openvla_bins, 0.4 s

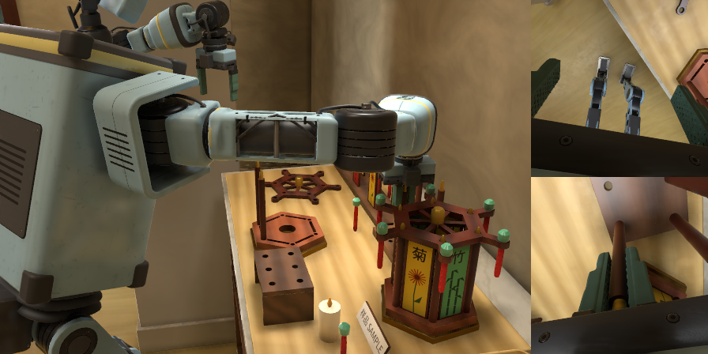R 308 73 1149, 3 92 39, 100 -6 6, 14. L -131 -232 1418, 3 91 40, 75 24 -61, 110. Base. Camera 683, -3 -92 -40

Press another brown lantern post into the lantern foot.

124 103 120 128 128 128 0 128 128 128 128 128 128 255 128 128 128
